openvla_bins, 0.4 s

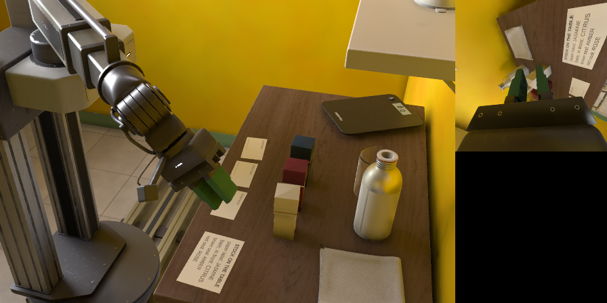R -10 70 823, 65 73 21, -68 43 60, 20. Base. Camera 680, 0 -82 -57

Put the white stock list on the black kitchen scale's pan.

128 156 147 129 126 131 53 128 128 128
